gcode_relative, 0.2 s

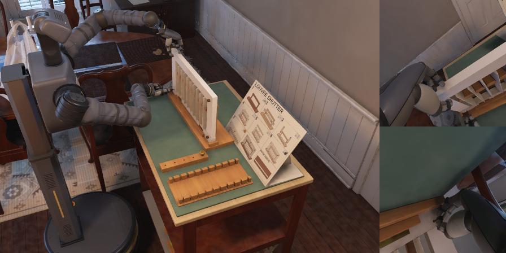R 597 209 65, 100 -1 -8, -4 77 -64, 5, tips 15 36 123, 24 56 125, 5 56 125, -10 43 56, -22 41 51. L 632 161 318, 5 -1 -100, -100 0 -5, 18, tips 15 -23 124, 15 -69 125, 6 -43 75, -10 -40 66, -21 -39 59. Base. Camera 47 -1435 1191, 30 72 -63, 92 -39 -1

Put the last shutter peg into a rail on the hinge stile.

T1 G91 G1 X0.0 Y0.0 Z0.0 A0.0 B0.0 C0.0 S0.0
T2 G91 G1 X0.0 Y0.0 Z0.0 A0.0 B0.0 C0.0 S21.3
